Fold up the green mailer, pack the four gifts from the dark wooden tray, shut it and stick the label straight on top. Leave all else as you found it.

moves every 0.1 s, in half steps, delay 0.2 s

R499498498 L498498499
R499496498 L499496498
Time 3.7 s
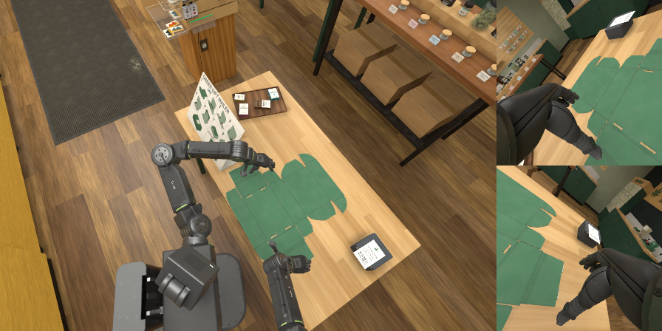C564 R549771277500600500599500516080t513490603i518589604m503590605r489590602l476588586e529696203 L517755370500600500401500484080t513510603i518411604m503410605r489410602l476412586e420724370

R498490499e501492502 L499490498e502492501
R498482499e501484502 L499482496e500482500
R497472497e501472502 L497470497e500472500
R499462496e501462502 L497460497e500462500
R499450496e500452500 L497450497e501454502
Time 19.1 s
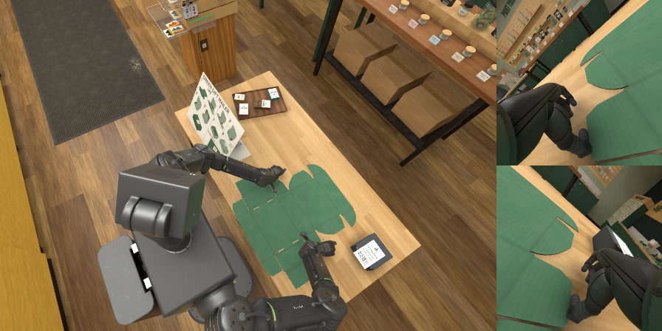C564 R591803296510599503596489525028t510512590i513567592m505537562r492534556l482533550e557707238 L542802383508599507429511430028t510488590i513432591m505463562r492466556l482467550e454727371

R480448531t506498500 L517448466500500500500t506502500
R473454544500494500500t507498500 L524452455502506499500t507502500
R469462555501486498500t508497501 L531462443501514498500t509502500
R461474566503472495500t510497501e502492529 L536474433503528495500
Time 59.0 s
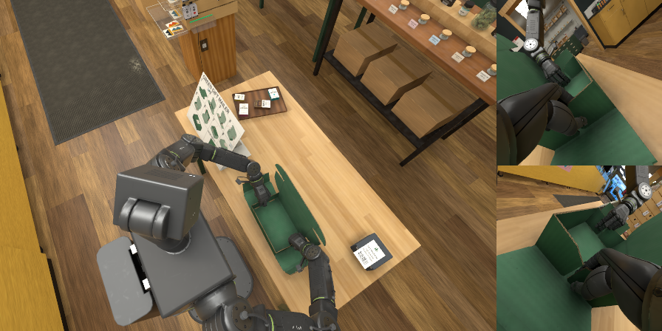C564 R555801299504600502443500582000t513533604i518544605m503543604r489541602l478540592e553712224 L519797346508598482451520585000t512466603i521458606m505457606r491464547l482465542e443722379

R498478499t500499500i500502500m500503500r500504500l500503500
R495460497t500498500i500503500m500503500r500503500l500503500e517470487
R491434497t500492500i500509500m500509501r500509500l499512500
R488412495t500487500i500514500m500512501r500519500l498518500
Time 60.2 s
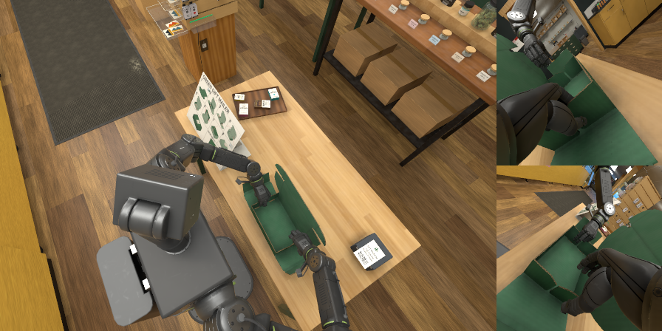C564 R553773293501600508460494592063t512501604i518577606m503577605r490578602l478575591e557696208 L519797346508598482451520585000t511466603i521458606m505457606r491464547l482465542e443722379

R520482442529582514500l499503499e424514400
R517484447529576512500e405536407
R519484451526572511500e394548417
R520486448526572511500e382554427
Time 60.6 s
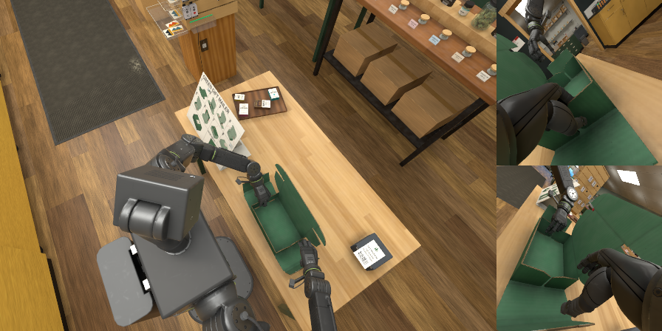C564 R557770285501598521500479598064t512501604i518578606m503577605r490578602l478576591e549694191 L519797346508598482451520585000t511466603i521458606m505457606r491464547l482465542e442722379

R524488447526574511500e368562437
R526488442526580511500
R528488435526588511500
R529496431526590511500
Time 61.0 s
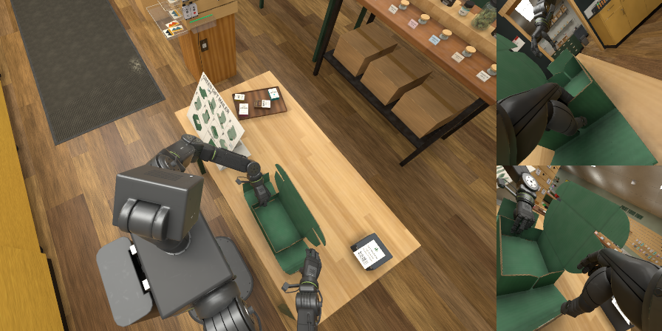C564 R560767278505593536542465584064t512501604i518578606m503577605r490578602l477578591e533702179 L519797346508598482451520585000t511466603i521458606m505457606r491464547l482465542e443722379

R527506429524586511500
R523528439520574511500
R517550453515558508500
R510578470510540505500
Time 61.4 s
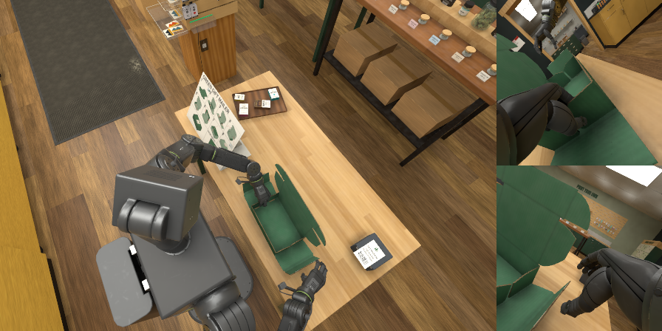C564 R565766269517588545575459551064t512501604i518578606m503577605r490578602l477578591e506715176 L519797346508598482451520585000t511466603i521458606m505457606r491464547l482465542e443722379

R504600484505524503500
R497616497
R495620506501506502500
R490608516
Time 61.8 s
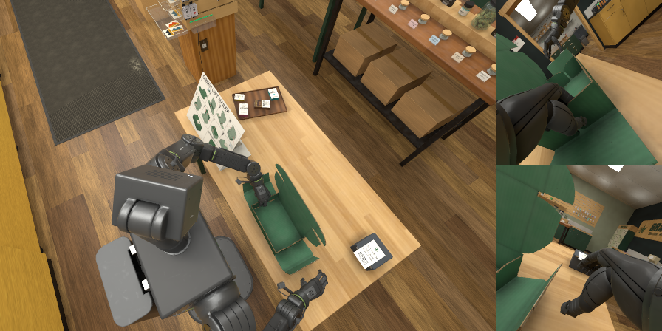C564 R567777264524586545585459532064t512501604i518578606m503577605r490578602l477578591e488726184 L519797346508598482451520585000t511466603i521458606m505457606r491464547l482465542e443722379

R485590527
R478558544
R471526557
R470494559
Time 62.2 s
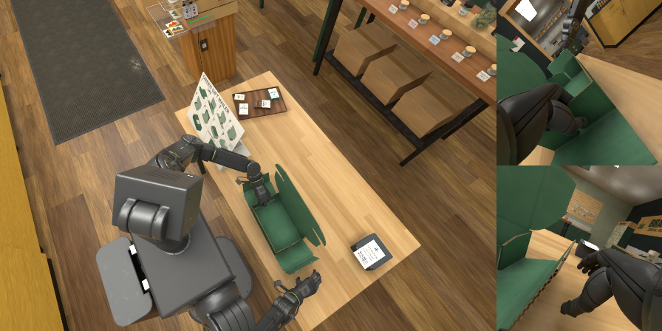C564 R566794266525586545586459530064t512501604i518578606m503577605r490578602l477578591e484733195 L519797346508598482451520585000t511466603i521458606m505457606r491464547l482465542e443722379

R472472554
R477458547496496499500
R478452544493492498500
R478452544488488495500e507498489
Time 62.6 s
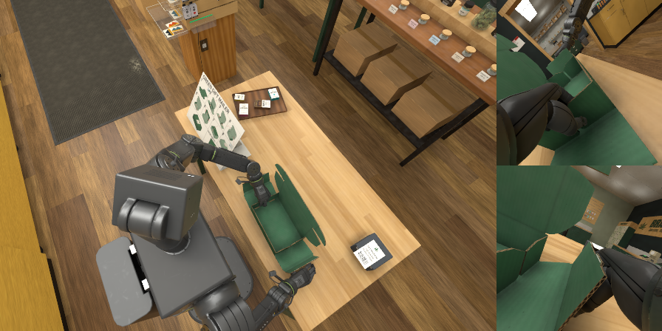C564 R561794275525586545586459530064t512501604i518578606m503577605r490578602l477578591e480736202 L519797346508598482451520585000t511466603i521458606m505457606r491464547l482465542e443722379

R475456549485486492500e514500490
R472462554483482491500t502500500e521502494
R470468559480476489500t503500500
R470476559479470487500i500499500
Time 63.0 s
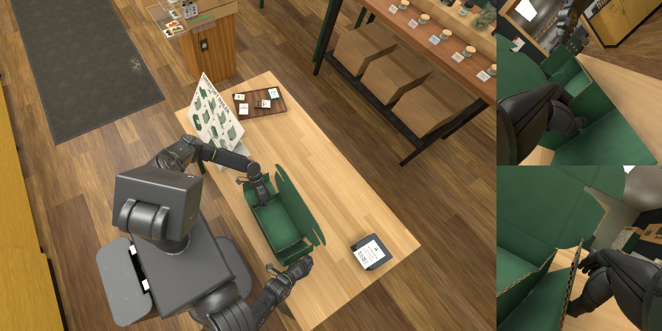C564 R557786282525588541583459538064t511501604i517578606m503577605r490578602l477578591e480736201 L519797346508598482451520585000t511466603i521458606m505457606r491464547l482465542e443722379

R469482557479464487500
R471490549483456486500i501498500
R472494538488448487500
R474498525490442488500t501499501
